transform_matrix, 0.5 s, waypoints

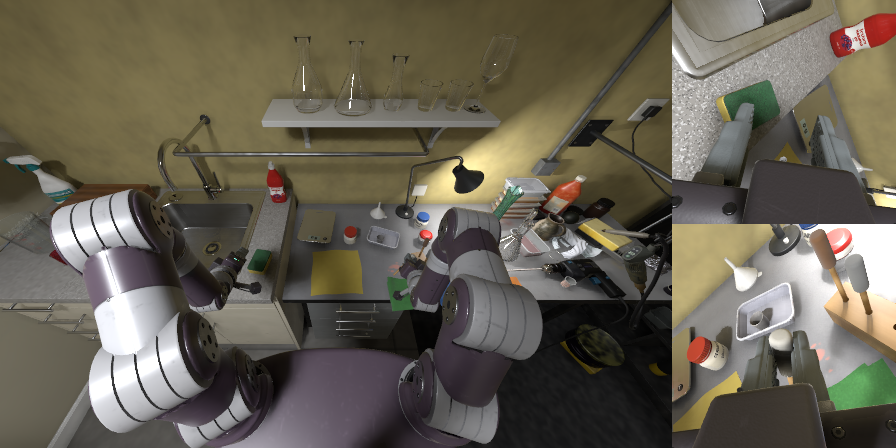R 476 -278 982, 87 -14 -47, -33 -87 -36, 17. L 418 310 1079, 82 12 -57, 52 -58 63, 51. Base. Head 0 48. Camera 21 0 1686, 67 0 -74, 0 -100 0
right matrix: 0.355 -0.331 0.874 0.476 -0.471 -0.871 -0.139 -0.278 0.807 -0.363 -0.465 0.982; gripper: 0.017
left matrix: 0.254 0.521 0.815 0.418 0.806 -0.580 0.119 0.310 0.535 0.627 -0.567 1.079; gripper: 0.051
base: 0.000 0.000 0.000
head: -0.002 0.838

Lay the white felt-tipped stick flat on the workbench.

right matrix: 0.460 -0.606 0.650 0.469 -0.813 -0.581 0.034 -0.163 0.356 -0.544 -0.760 0.974; gripper: 0.013
left matrix: 0.255 0.520 0.815 0.417 0.807 -0.579 0.117 0.311 0.533 0.628 -0.567 1.079
